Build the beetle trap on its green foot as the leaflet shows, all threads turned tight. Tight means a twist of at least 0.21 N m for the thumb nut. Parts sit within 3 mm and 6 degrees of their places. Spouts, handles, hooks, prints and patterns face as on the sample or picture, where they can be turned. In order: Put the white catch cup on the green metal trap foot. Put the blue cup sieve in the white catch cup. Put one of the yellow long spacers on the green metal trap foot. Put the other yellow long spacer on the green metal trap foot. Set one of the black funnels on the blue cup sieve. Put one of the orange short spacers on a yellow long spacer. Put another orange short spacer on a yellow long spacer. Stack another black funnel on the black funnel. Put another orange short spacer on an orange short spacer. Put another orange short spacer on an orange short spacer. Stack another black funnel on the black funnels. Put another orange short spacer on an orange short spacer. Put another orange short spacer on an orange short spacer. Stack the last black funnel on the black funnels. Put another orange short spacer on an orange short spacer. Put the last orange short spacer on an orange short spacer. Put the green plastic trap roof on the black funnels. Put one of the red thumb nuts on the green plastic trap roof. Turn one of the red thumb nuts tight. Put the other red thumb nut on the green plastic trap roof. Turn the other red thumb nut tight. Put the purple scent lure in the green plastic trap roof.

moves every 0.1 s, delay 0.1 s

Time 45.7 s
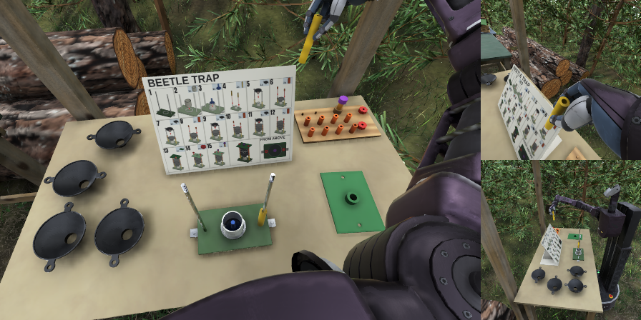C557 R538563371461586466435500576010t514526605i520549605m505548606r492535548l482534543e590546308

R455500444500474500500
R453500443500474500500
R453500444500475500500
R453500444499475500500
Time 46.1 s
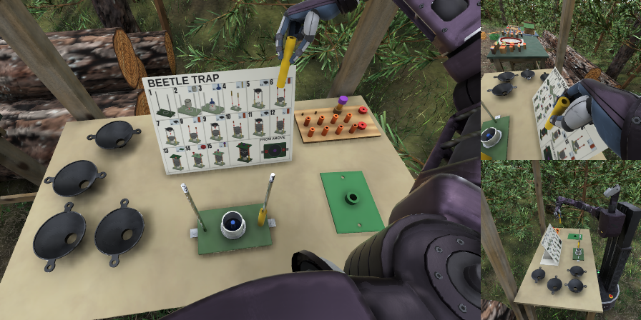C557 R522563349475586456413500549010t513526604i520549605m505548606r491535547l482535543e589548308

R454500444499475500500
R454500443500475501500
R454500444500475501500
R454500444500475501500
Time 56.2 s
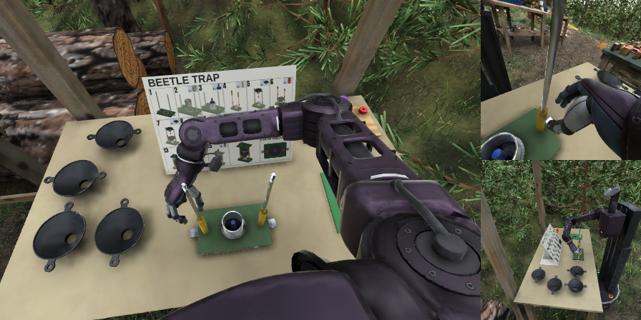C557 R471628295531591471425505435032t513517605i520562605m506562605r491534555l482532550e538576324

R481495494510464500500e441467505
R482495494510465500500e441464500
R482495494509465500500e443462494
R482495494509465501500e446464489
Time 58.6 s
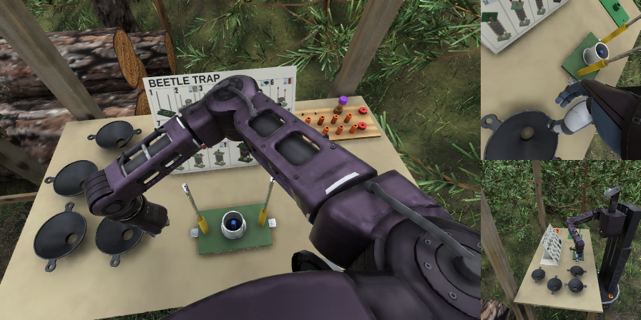C557 R444635292449586493585551510032t513517605i520562605m506562605r491534555l482532550e501564318

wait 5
R500500500
hold
hold
hold
R497504499t499506500i500494500m500495500
R493509499e497512495
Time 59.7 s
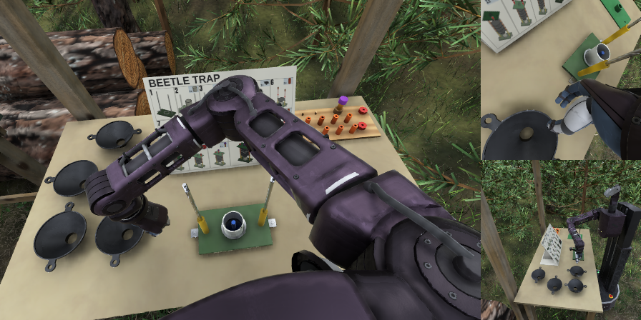C557 R444636292449586493585551510031t513518605i520561605m506561605r491534555l482532550e501565318

R489516498t500507500i500494500m500494500e495521491
R487520498501500501500t500506500i500494500m500494500e492521489
R488519498t500505500i500494500m500494500e492515490
R491513499t500506500i500494500m500494500
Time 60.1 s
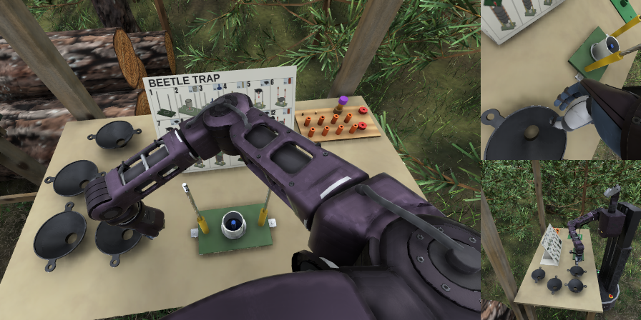C557 R439643291448585493585552511015t513526605i520553606m506554606r491534555l482532550e498572314

R496507499t500506500i500494500m500494500
Rt500506500i500494500m500494500
Rt500506500i500494500m500494500
Rt500506499i499494499m500494499
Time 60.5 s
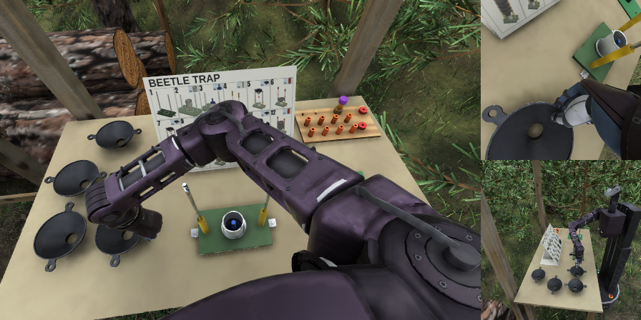C557 R438645291448585494585552511002t513532605i521546606m506547606r491534555l482532550e497573313

Rt501510497i498495498m499495498
Rt503526487i496488494m499489493r500500498l500501498
Rt506539474i495481489m498482488l501500498
R499499499t507540470i495478487m497480486r500500497
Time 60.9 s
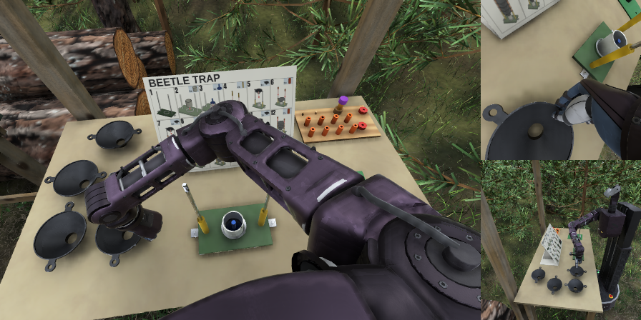C557 R438644291448585494585552511000t513536604i518545605m507545605r491534554l482533549e497573313

R499492499t507539471i495477487m496479486l501501498
R500484500500501500500t507538472r500500498l501500498
R502473502500505500500r500500498
R504466504500511500500r500500498l500500498e503475510
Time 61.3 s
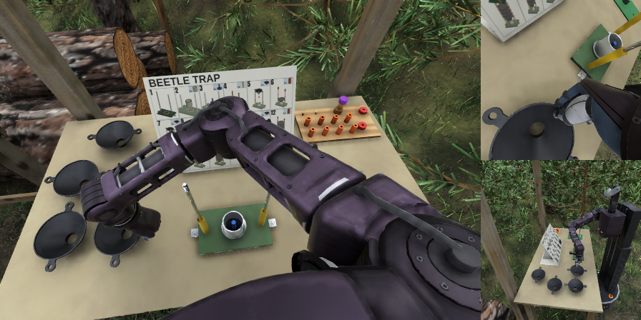C557 R438639292448585495585552508000t512536604i520544605m505545605r492534552l483533547e498570314

R507467509500520500500e506474511
R510472512500528500500i494479488m498479485r500500498l500500498e509476511
R511475514500534501500e510471511
R512475515501536501500t508538472r500501498l500501498e506460509
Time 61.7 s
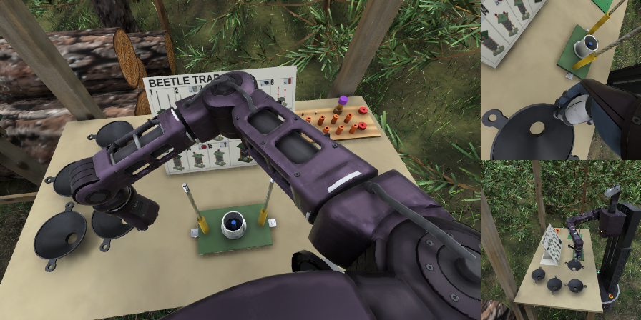C557 R442627297449585513582553479000t512536604i520544605m505545605r492534550l482533545e501559319

R511475515501537501500e504455506
R511475515501537500500
R510476515500537500500e509464503
R510476515500538501500i494478487r500501499l500501499e511470503
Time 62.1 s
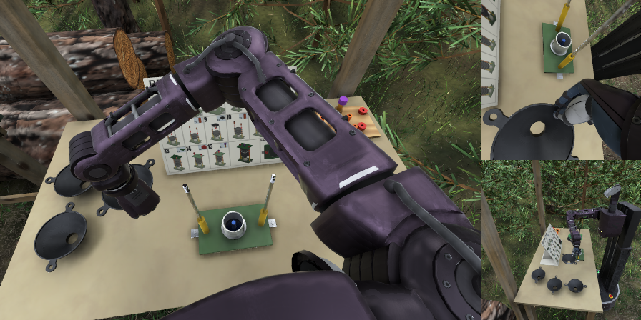C557 R446617304462584538561554442000t512536604i520544605m505545605r492535548l482534543e504544321

R510475516501537501500e512476503
R511475515501537501500e515482504
R512475515501537500500
R514475514501538500500
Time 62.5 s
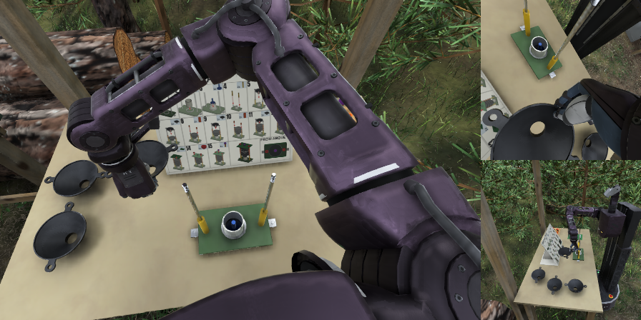C557 R452607311485583553524555420000t512536604i520544605m505545605r492535547l482535542e509535322

R516478512500537500500
R517480510501537500500e518482502
R518481508501537500500e516480500
R518482507501537499500
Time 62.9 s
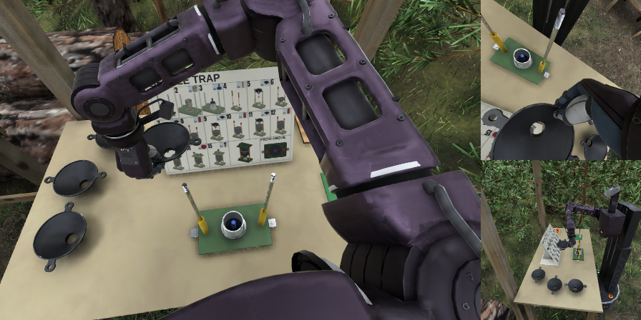C557 R459599316513583554481556419000t512536604i520544605m505545605r492535547l482535542e516528323

R518482507501537499500
R519482507501537499500
R519482508501538499500e520483498
R519483509501538499500e520482497
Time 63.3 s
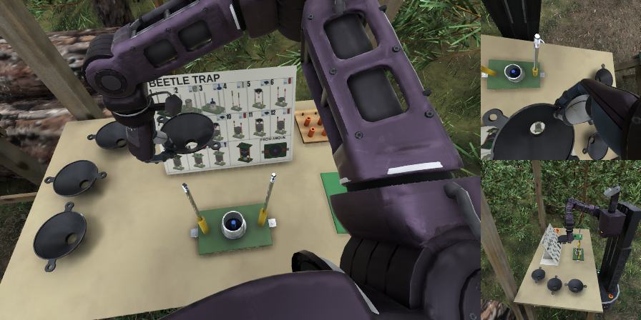C557 R468591319539582541444557440000t512536604i520544605m505545605r492535547l482535542e524521323

R519483507501537499500e520483496
R519483505501537499500e520484496
R518483503501537499500e520485495
R517484501500537499500e519485494
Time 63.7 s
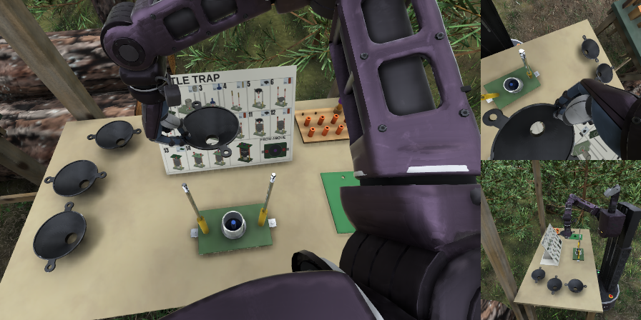C557 R476585321556581517422558476000t512536604i520544605m505545605r492535547l482535542e532515321

R516486498500537499500e518485493
R515487495500537499500e517484492
R515488494500537499500e517485492
R515488493500537498500e517485491
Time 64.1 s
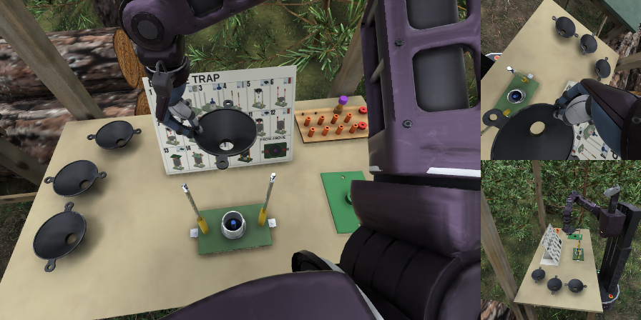C557 R483580319557581487421559517000t512536604i520544605m505545605r492535547l482535542e539509318

R515489493500537498500
R514489493500535499500
R509493495500523499500
hold
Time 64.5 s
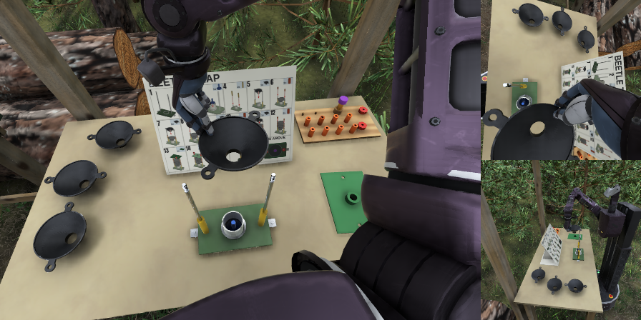C557 R488576316547580463437560549000t512536604i520544605m505545605r492535547l482535542e546504315

hold
hold
hold
R506499496499514500500
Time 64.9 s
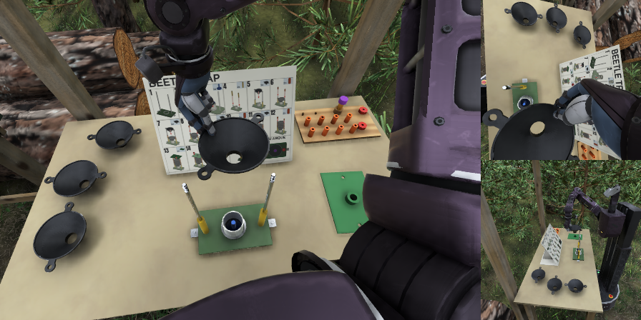C557 R488576316547580462438560550000t512536604i520544605m505545605r492535547l482535542e546504315

R513498492499529500500
R516500489499537500500
R515504488500536499500t509538473m498478485r500501499e520498494
R512507488500533499500e518503497
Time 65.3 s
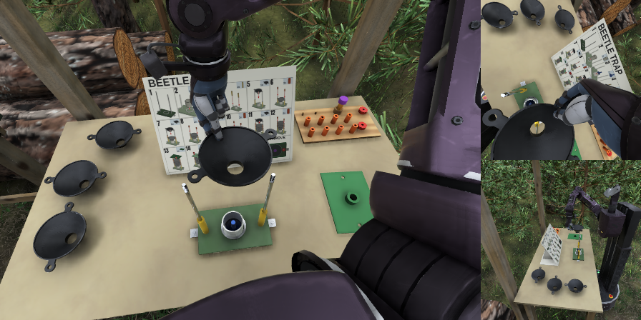C557 R493576312527579445465561571000t512536604i520544605m505545605r492536547l482535542e553503312

R510509489499529499500
R507507492499521500500
R504505495500513500500e508504500
R501502497500506500500
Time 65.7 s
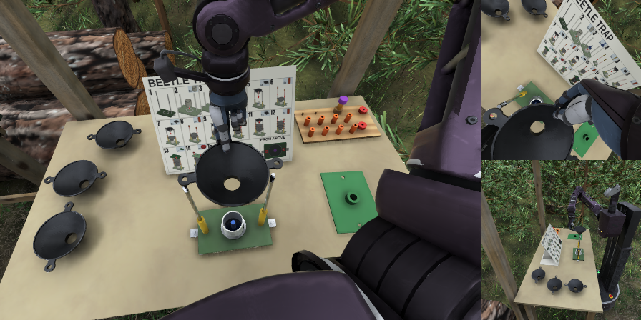C557 R496579309509579439489562578000t512536604i520544605m505545605r492536547l482535542e558504311

hold
hold
R499501499500501499500
R498503498500503499500
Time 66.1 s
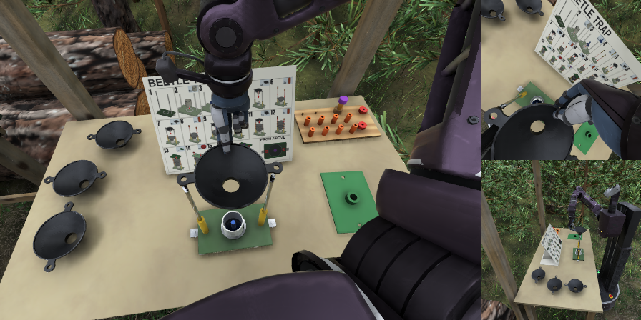C557 R496579308507578438491562578000t512536604i520544605m505545605r492536547l482535542e558504312

R498504498500503500500
R498504498500503500500e502506504
R499504498e503509506
R499505498e503509506
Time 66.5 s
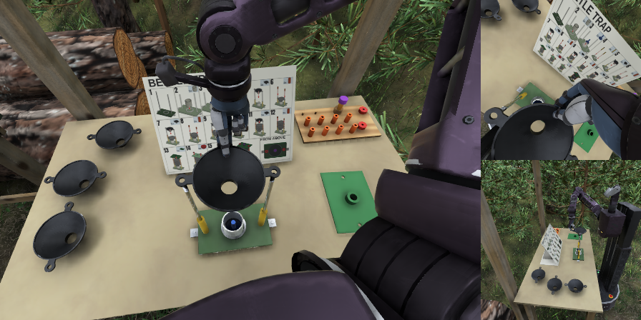C557 R495581308505578438494562578000t512536604i520544605m505545605r492536547l482535542e558506313

R499507499
R499508499
R499509499
R499509499
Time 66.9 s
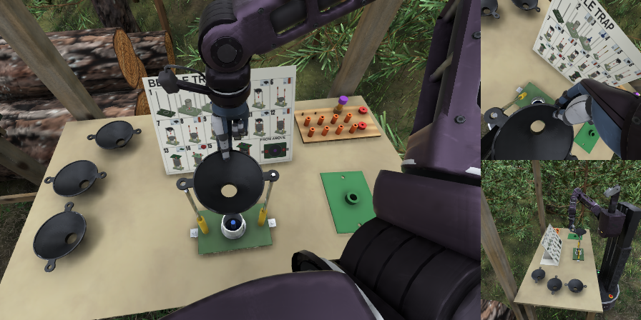C557 R495584308505578438494562578000t512536604i520544605m505545605r492536547l482535542e557508315

hold
hold
hold
R499504499500500499500
R499508499499500498500
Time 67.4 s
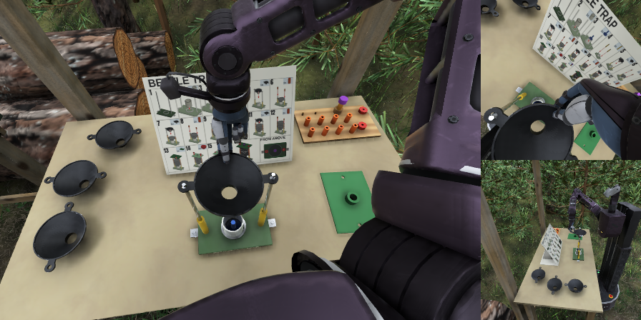C557 R495586308505578438494562578000t512536604i520544605m505545605r492536547l482535542e557509315

R499509499499500498500
R499508499499500498500e497508505
R499506499e499510506
R500506499500500498500e500510506
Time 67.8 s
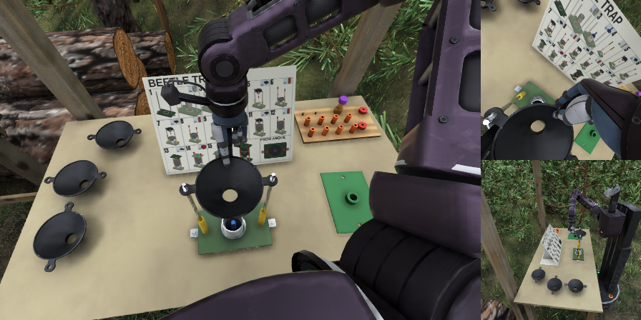C557 R495589308507577437496563577000t512536604i520544605m505545605r492536547l482535542e555512318

R500507499
R499507499
R499504499
hold
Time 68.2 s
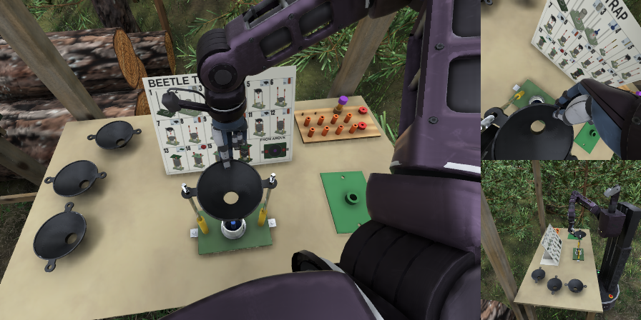C557 R495592308509577437497563577000t512536604i520544605m505545605r492536547l482535542e554514319

hold
R499500499
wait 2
R499507499
R499518499
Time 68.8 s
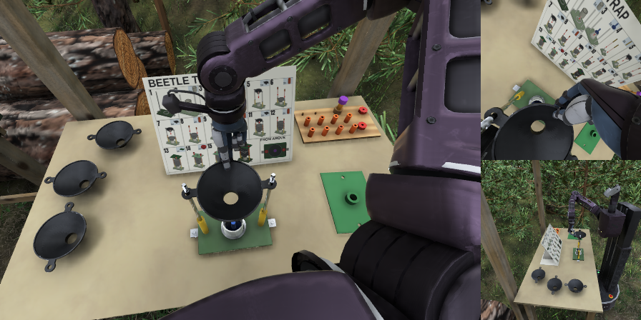C557 R495593308508577437497563577000t512536604i520544605m505545605r492536547l482535542e554515319

R500533499e497527512
R500545499e498542516
R499553500e496546516
R499554500e495547513
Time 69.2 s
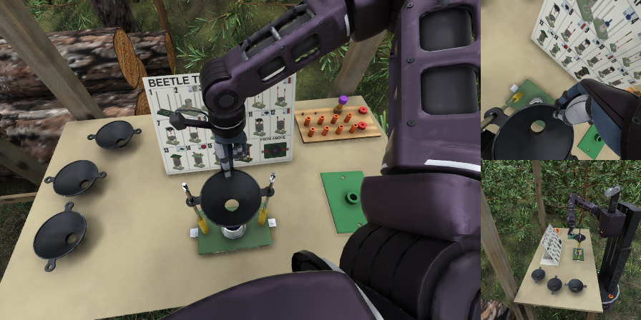C557 R495607308509577437497563577000t512536604i520544605m505545605r492536547l482535542e552528325

R499549499e496545509
R500542498e498535506
R500531499
R499520499
